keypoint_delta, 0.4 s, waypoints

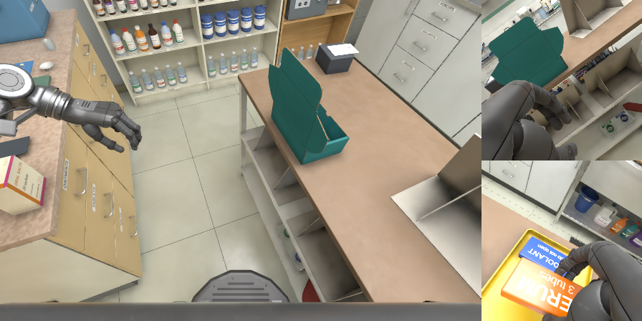R 783 517 -180, -7 98 18, 94 0 34, 48, tips 15 14 124, 24 77 126, 7 77 125, -10 42 56, -22 42 51. L -279 432 346, 27 96 -9, -95 25 -18, 23, tips 15 -28 124, 24 -66 125, 7 -66 125, -10 -40 66, -21 -40 59. Base. Head 0 55. Camera 1452, 0 82 57, 100 0 0

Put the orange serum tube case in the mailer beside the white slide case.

R353494505510499489472499501t501511499i499494499m499495499r500499500l501499500 L499500500505499500496501499t500500500i500501500r500500500l500500500 B500500500
